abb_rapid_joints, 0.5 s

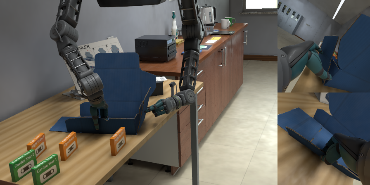R joints 39 5 -72 50 60 -90 -145, 415 -58 35, 15 2 -99, -98 -14 -15, 0, tips 16 33 122, 20 47 124, 3 46 123, -11 45 120. L joints -29 5 -4 72 148 -52 -90, 294 124 67, 41 -88 -24, -90 -33 -30, 59, tips 13 4 124, 15 -96 125, 6 -43 74, -10 -40 66. Torso joints 573. Base. Camera 1730 561 644, -90 -29 -31, -29 96 -7
T_ROB_R: MoveAbsJ [39.5,5.0,-72.0,50.1,59.8,-89.7,-144.6], vmax, fine, tool0;
T_ROB_R: g_MoveTo 0.0;
T_ROB_R: Set_thumb [15.6,33.5,122.2];
T_ROB_R: Set_index [20.4,46.6,124.4];
T_ROB_R: Set_middle [3.4,46.4,122.8];
T_ROB_R: Set_ring [-11.4,45.1,119.7];
T_ROB_L: MoveAbsJ [-29.1,5.2,-3.9,71.8,148.5,-52.3,-89.6], vmax, fine, tool0;
T_ROB_L: g_MoveTo 58.9;
T_ROB_L: Set_thumb [13.0,4.3,123.5];
T_ROB_L: Set_index [14.7,-95.8,125.0];
T_ROB_L: Set_middle [6.1,-43.5,74.4];
T_ROB_L: Set_ring [-10.3,-40.4,65.9];
Set_torso [573.4];
Set_base [0.0,0.0,0.0];

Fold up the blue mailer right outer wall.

T_ROB_R: MoveAbsJ [39.0,4.8,-72.2,49.7,59.6,-88.7,-144.8], vmax, fine, tool0;
T_ROB_R: Set_thumb [19.2,64.6,107.3];
T_ROB_R: Set_index [18.7,25.8,113.4];
T_ROB_R: Set_middle [4.8,39.8,118.9];
T_ROB_R: Set_ring [-11.3,44.6,119.5];
T_ROB_L: MoveAbsJ [-26.9,7.3,-4.3,72.3,147.0,-62.7,-90.8], vmax, fine, tool0;
T_ROB_L: g_MoveTo 34.3;
T_ROB_L: Set_thumb [17.5,-8.7,124.0];
T_ROB_L: Set_index [15.6,-91.4,124.7];
T_ROB_L: Set_middle [6.1,-43.5,74.5];
T_ROB_L: Set_ring [-10.3,-40.4,66.6];
